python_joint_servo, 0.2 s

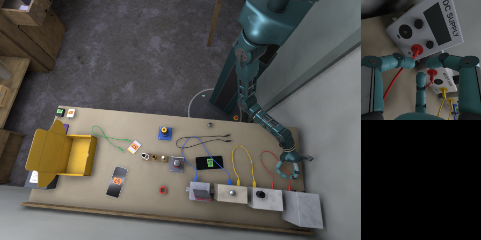R joints -75 19 85 -5 -41 80, 336 561 64, 83 52 -19, 54 -68 49, 24, tips 0 -21 137, 17 10 136, -17 10 136. Torso joints 614. Base. Camera 688 71 1072, -24 -17 -95, -61 80 1
arm.servo_j([-1.314, 0.327, 1.479, -0.096, -0.719, 1.390])
arm.gripper.move(0.024)
arm.move_thumb(0.000, -0.021, 0.137)
arm.move_index(0.017, 0.010, 0.136)
arm.move_middle(-0.017, 0.010, 0.136)
torso.move(0.614)
base.move(0.000, 0.000, 0.000)

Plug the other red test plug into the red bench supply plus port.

arm.servo_j([-1.317, 0.305, 1.633, -0.038, -0.926, 1.403])
arm.move_thumb(0.000, -0.020, 0.136)
arm.move_index(0.018, 0.010, 0.137)
arm.move_middle(-0.018, 0.010, 0.135)
base.move(0.000, 0.000, -0.001)
